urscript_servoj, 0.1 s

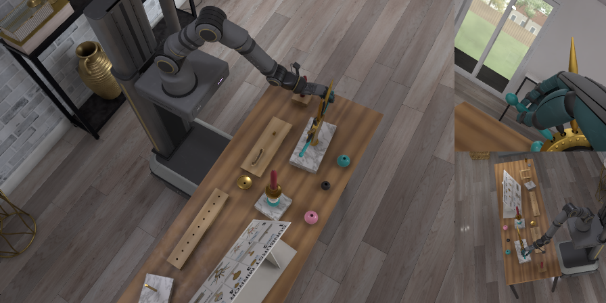R joints -15 37 7 108 14 -36 4, 607 207 918, 50 30 -81, 86 -4 51, 9, tips 12 30 105, 18 52 106, 3 51 105. Torso joints 537. Base. Camera 851 -629 2103, -33 34 -88, 83 55 -10
servoj([-0.2619, 0.6483, 0.1237, 1.8810, 0.2479, -0.6266, 0.0709])
rq_move(228)
set_thumb([0.012, 0.030, 0.105])
set_index([0.018, 0.052, 0.106])
set_middle([0.003, 0.051, 0.105])
set_torso([0.537])
set_base([0.000, 0.000, 0.0000])

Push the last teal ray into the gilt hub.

rq_move(255)
set_thumb([0.012, 0.035, 0.104])
set_index([0.018, 0.050, 0.106])
set_middle([0.003, 0.049, 0.104])
set_base([0.000, 0.000, 0.0005])
